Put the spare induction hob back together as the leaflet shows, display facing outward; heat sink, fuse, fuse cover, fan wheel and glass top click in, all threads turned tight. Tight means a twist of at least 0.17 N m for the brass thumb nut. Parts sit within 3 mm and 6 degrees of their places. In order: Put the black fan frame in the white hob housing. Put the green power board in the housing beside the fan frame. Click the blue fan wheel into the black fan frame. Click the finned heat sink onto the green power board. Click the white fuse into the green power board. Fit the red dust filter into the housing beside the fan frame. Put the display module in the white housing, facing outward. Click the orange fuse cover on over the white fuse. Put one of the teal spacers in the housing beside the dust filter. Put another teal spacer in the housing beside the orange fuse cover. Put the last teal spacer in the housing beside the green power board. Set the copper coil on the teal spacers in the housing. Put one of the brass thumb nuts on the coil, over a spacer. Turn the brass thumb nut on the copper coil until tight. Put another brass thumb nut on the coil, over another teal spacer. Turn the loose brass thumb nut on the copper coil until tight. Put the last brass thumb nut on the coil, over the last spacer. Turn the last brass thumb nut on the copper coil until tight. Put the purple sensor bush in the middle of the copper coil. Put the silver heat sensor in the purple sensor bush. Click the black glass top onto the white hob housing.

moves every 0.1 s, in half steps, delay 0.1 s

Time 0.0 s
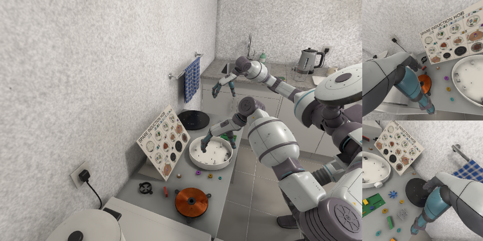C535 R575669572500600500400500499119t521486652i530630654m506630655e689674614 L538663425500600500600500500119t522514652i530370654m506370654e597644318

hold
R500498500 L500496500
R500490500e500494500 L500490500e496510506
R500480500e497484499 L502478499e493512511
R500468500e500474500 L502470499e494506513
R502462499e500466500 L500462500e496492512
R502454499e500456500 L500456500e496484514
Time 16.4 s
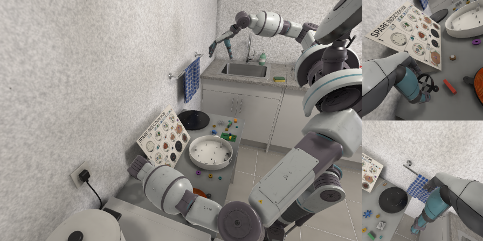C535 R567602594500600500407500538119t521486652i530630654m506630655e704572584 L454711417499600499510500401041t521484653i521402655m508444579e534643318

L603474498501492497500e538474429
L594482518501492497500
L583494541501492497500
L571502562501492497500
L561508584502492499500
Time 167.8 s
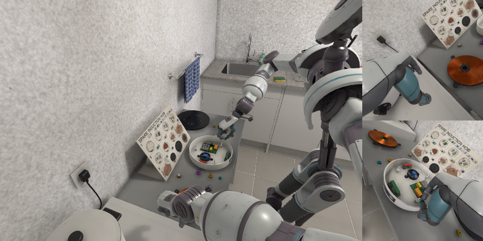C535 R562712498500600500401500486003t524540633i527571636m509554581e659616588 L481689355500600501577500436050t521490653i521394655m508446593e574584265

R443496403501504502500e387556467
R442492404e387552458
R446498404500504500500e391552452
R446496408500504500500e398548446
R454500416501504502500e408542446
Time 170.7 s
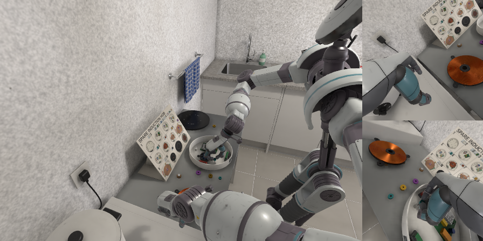C535 R539717459505600503400505492003t525540634i527571636m509555581e610639564 L482689355500600501577500436050t521490653i521394655m508446593e574584265

hold
R500502500499502503500
R502502499495502509500
R504504498493500510500
R502504499
R500504500
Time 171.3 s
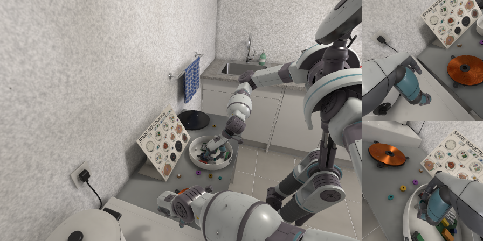C535 R539717459500600500400500493003t525540634i527571636m509555581e613641565 L482689355500600501577500436050t521490653i521394655m508446593e574584265

R500504500
R500504500
R500504500
hold
R500504500t501505497i500496499
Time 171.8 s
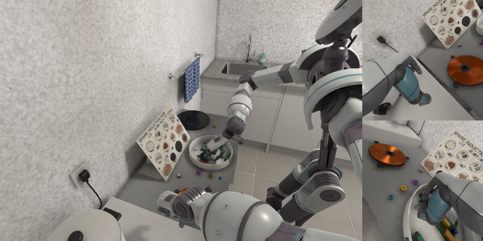C535 R539718459500600500400500493002t525541634i527570636m509555581e614641565 L482689355500600501577501436050t521490653i521394655m508446593e574584265

R500506500
R500510500
R500500500
hold
hold
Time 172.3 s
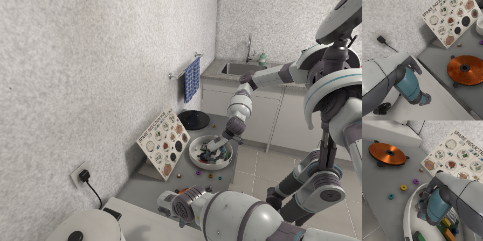C535 R540718459500600499400500493002t525541633i527571637m509555581e614642565 L482689355500600501577500436050t521490653i521394655m508446593e574584265

hold
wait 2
R500496500
hold
R500496500
hold
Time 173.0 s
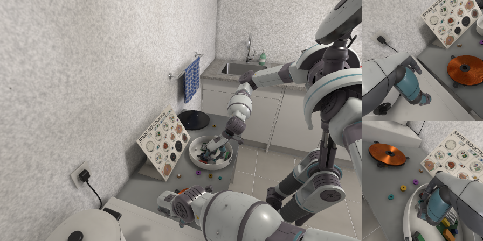C535 R539718459500600500400500493002t525541633i527571637m509555581e614642565 L482689355500600501577501436050t521490653i521394655m508446593e574584265

hold
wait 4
R500496500t501504499i501495497
R500492500
R499492503494502501500
R499496503486502502500
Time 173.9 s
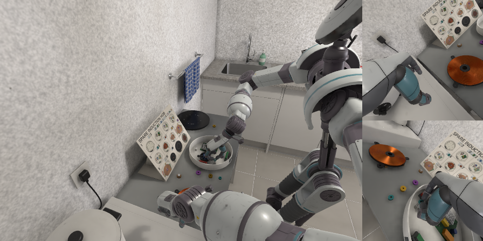C535 R539717459500600499400500493002t525541633i527570636m509555581e614641565 L482689355500600501577501436050t521490653i521394655m508446593e574584265

R503500505475500503500
R503500505469500504500
R502502508465500505500e562496528
R502504508463500506500
R501504506463500506500
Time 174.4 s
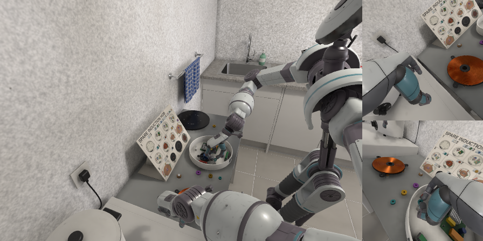C535 R540717459498598479400496494001t525541633i527570636m509555581e625641571 L482689355500600501577501436050t521490653i521394655m508446593e574584265

R501504506463500506500
R501504506463500506500
R503504505465500505500
R503506505469500505500
R500506504476500505500
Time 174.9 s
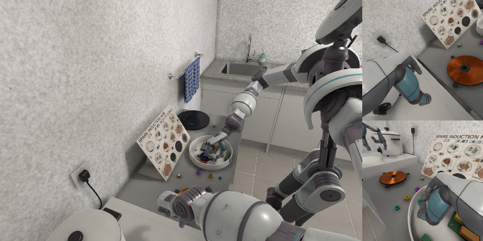C535 R540717459493585448401489496001t525541633i527570636m509555581e639643574 L482689355500600501577501436050t521490653i521394655m508446593e574584265

R501504502484500503500
R500502500489500501500
hold
hold
hold
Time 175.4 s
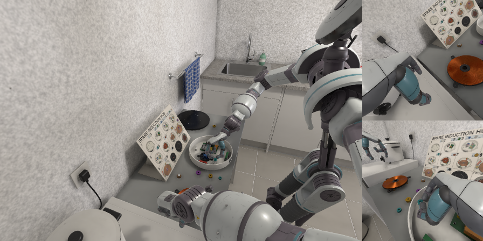C535 R539717459492579439401487497001t525541633i527570636m509555581e644645574 L482689355500600501577501436050t521490653i521394655m508446593e574584265

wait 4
R499502503500500496500
R496504506499500494500
R496504506499500494500
R499504503499500494500
R498502501
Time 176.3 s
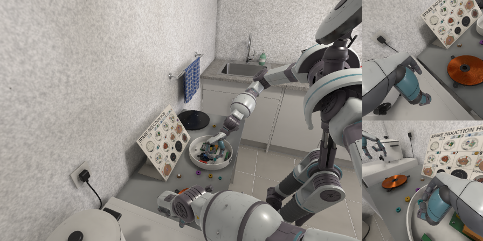C535 R539718460494579439401490497001t525541633i527570636m509555581e642643575 L482689355500600501577500436050t521490653i521394655m508446593e574584265

R498500501
hold
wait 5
R500502500
hold
R500502500
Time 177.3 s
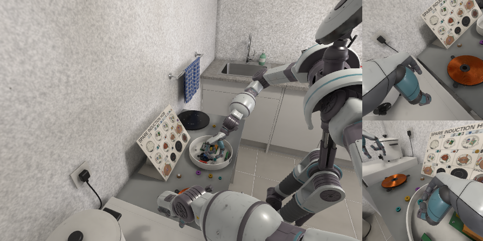C535 R539718460495579439400492497001t525541633i527570636m509555581e641642575 L482689355500600501577500436050t521490653i521394655m508446593e574584265

R500502500
R500504500
R500504500
R500504500
R500504500
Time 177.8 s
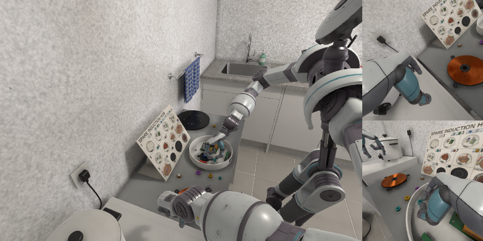C535 R539719460495579439400492497001t525541633i527570636m509555581e641642575 L482689355500600501577500436050t521490653i521394655m508446593e574584265

R500506500
R500506500t499504499
R500508500
R500510500
R500512500
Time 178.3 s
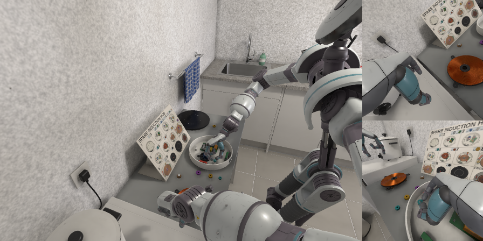C535 R539721460495579438400492497001t524541634i527570636m509555581e641643575 L482689355500600501577500436050t521490653i521394655m508446593e574584265

R500510500
R500508500
R500506500e497500499
R500506500e497500499
R500506500e499502498
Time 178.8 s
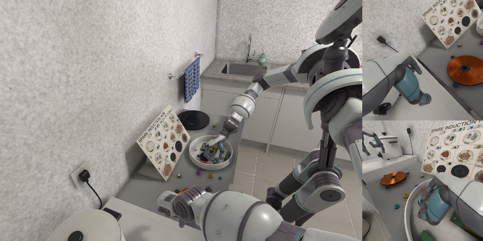C535 R539723460495579438400492497001t524541634i527570636m509555581e641644574 L482689355500600501577501436050t521490653i521394655m508446593e574584265

R500508500e501504497
R500506500e502504499
Re500502500
hold
R500500500
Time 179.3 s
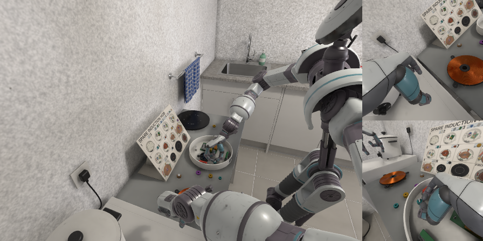C535 R539725461495579438400492498000t524542633i527569635m509555581e641645574 L482689355500600501577500436050t521490653i521394655m508446593e574584265

hold
hold
hold
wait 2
R501498497
Rt500501500i500499500
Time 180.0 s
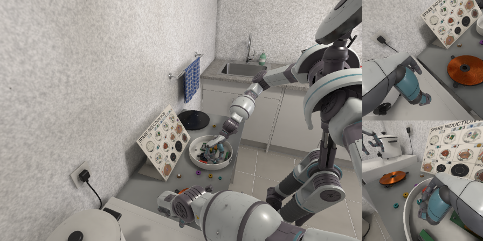C535 R539725461495579438400492497000t524542633i527569635m509555581e641645574 L482689355500600501577500436050t521490653i521394655m508446593e574584265

Rt500499500i500501500
hold
Rt501498500i500501500
Ri500502500
Rt500496500i499505500m500499502
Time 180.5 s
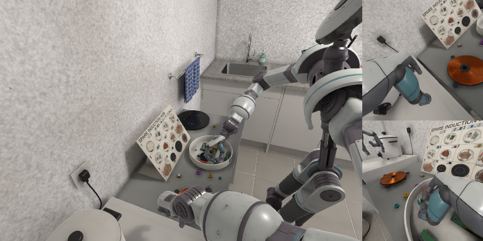C535 R539724460495579438400492497002t524541633i527570635m509555581e641645574 L482689355500600501577501436050t521490653i521394655m508446593e574584265

Rt500494500i499509500m500499506
R499498503t500493500i499509500m500500507
R501494502t500497500m500500507
R500484500m500500506
R500476500t500501500
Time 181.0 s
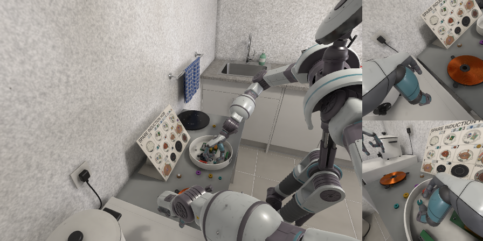C535 R539723461495579438400492497013t524534633i526581635m509554590e641644574 L482689355500600501577500436050t521490653i521394655m508446593e574584265

R498462501
R500454500
R500460500
R500474500500500500500
R500486500
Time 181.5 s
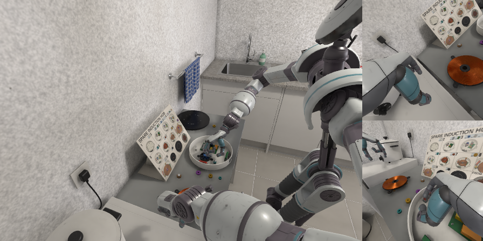C535 R539714461495579439400492498012t524535633i526581635m509554592e641640576 L482689355500600501577501436050t521490653i521394655m508446593e574584265

hold
L500500500
hold
R501500502t500499500i499502500
R508496518504504500500
R521492541509510500500i500501500
R534488568517518499500e565480520
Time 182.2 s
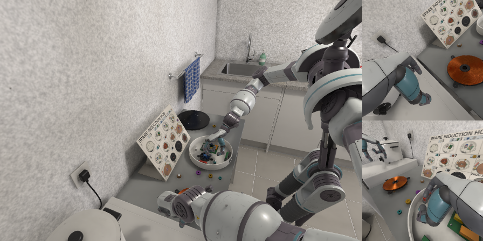C535 R540713462495579439400492498014t524534633i526583636m509554592e642639577 L482689355500600501577500436050t521490653i521394655m508446593e574584265

R544488590522524496500e577470523
R545490600524528495500e579464523
R547496604523528493500e576462520
R544500603525526493500e566462518
R542504604527528492500e558464515
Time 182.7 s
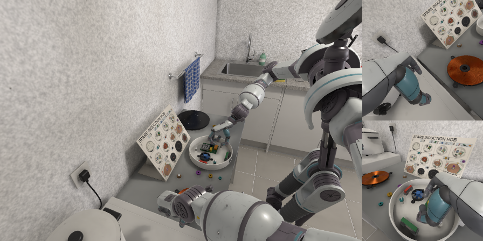C535 R550711485486589456402493518014t524534633i526583636m509554592e661631583 L482689355500600501577501436050t521490653i521394655m508446593e574584265

R542506604524528491500e550464512
R542508604524526489500e547464511
R542510604523526487500e544464510
R542508604521524488500e540464506
R545510605521524488500e537466505
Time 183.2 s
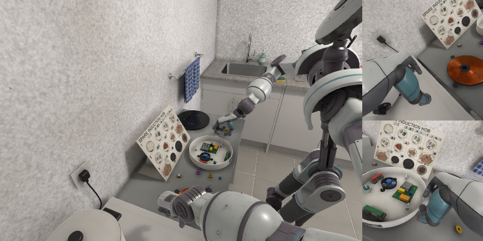C535 R561712512486597479408496539014t524534633i526583636m509554592e675622586 L482689355500600501577501436050t521490653i521394655m508446593e574584265

R547514604520524486500e535468504
R544512603520524486500e530470503
R545508605518524487500
R547510604517522485500
R546508607516520486500
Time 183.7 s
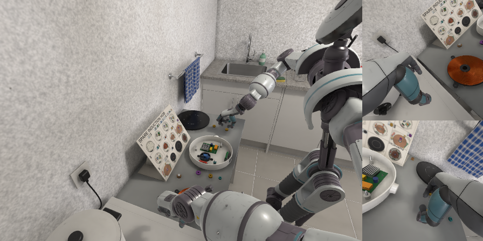C535 R573715540494600497418497557014t524534633i526583636m509554592e685613587 L482689355500600501577500436050t521490653i521394655m508446593e574584265

R547508604514518487500
R547506604512518488500
R543502597510516489500
R538500586508514489500
R529500562507510492500
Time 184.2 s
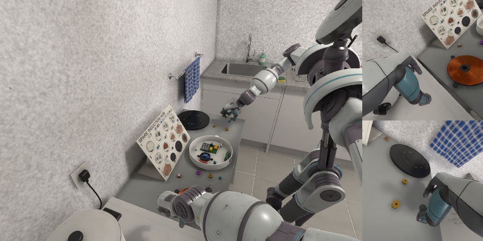C535 R586716567506600507428499570014t524534633i526583636m509554592e693605587 L482689355500600501577501436050t521490653i521394655m508446593e574584265

R517500541506506495500
R508500521
hold
hold
hold
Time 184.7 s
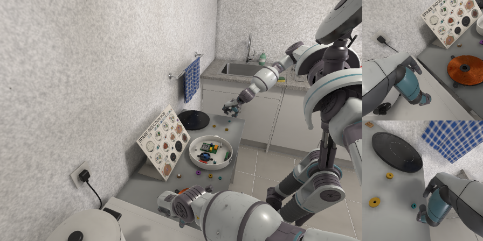C535 R590716577510599511432499573014t524534633i526583636m509554592e696602586 L482689355500600501577500436050t521490653i521394655m508446593e574584265

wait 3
R500516500
R501532502
R501544502
R501546502
R500544500e481516502
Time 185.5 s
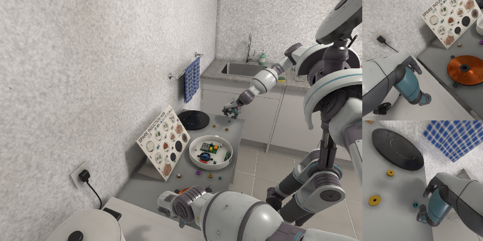C535 R590722577510599511432499573014t524534633i526583636m509554592e694605586 L482689355500600501577500436050t521490653i521394655m508446593e574584265

R500534500
R500522500500500500500
R504518498
R500508500
hold
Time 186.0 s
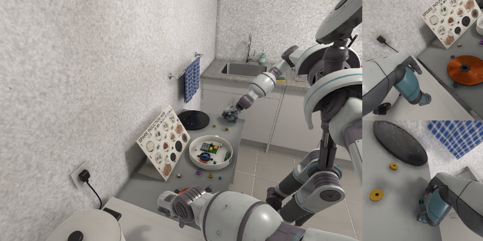C535 R590730577511599511432499573014t524534633i526583636m509554592e691608586 L482689355500600501577500436050t521490653i521394655m508446593e574584265

hold
hold
Rt500504500i500496500
Rt500505500i500495500
Ri500495500
Ri501495500
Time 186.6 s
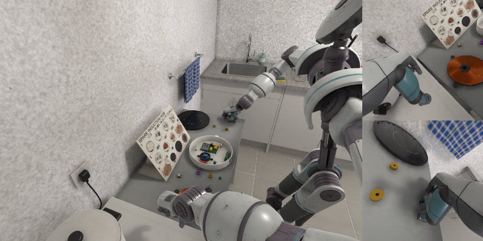C535 R590730577510599511432499573008t524538633i526579636m509554592e690609586 L482689355500600501577500436050t521490653i521394655m508446593e574584265

Ri501495500
Rt500501500i501495500
Rt500503500i500495500
Rt500504500i500495500
Rt500504500i500495500
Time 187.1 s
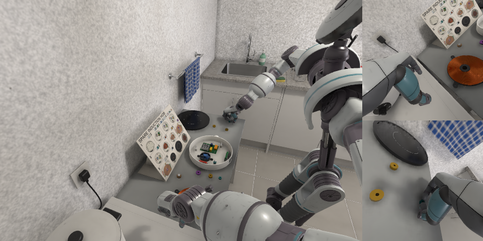C535 R590730577510599511432499573002t524540634i527571636m509554592e690609586 L482689355500600501577500436050t521490653i521394655m508446593e574584265

Rt501502498i501498498
Rt501503497i501497497m500500496
hold
Rt500505498i500495498m500500496
Rm500500496
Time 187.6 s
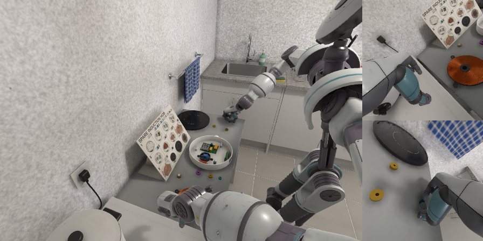C535 R590730577510599511432499573002t524540633i527571635m509554589e690609586 L482689355500600501577500436050t521490653i521394655m508446593e574584265

hold
Rm500500496
hold
Rt500503499i500498499m500500499
Rt501500500i500499500m500500502
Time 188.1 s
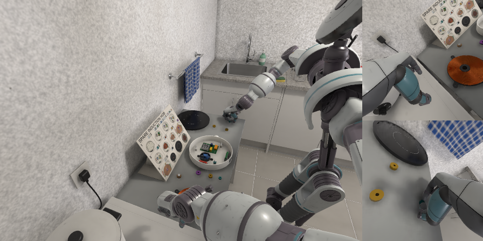C535 R590730577510599511432499573002t524540633i527571636m509555583e690609586 L482689355500600501577500436050t521490653i521394655m508446593e574584265

Rt500499500i500501500
hold
Rt500498500i500502500
Rt500497500i499506500m500500503
Rt500495500i499509500m500500505
